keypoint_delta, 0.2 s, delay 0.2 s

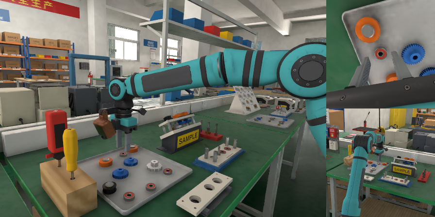R -144 296 719, 0 100 0, 75 0 -67, 44. Camera 340, 1 19 98, 100 -4 0

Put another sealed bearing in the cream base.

R500522500501500501501500501
